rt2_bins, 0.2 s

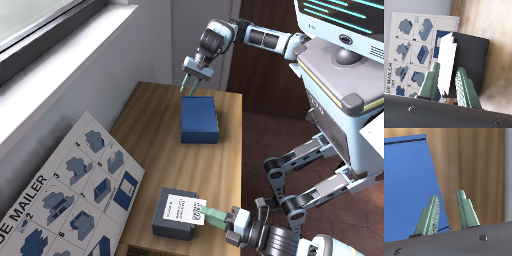R 599 -190 167, 44 19 -88, 90 -13 42, 28. L 610 280 80, 80 -58 -18, -15 11 -98, 26. Base. Camera 720 578 719, -14 -70 -70, -99 15 4

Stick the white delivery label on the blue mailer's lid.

0 128 128 128 128 128 128 191 128 128 128 128 128 128 255 128 128 128
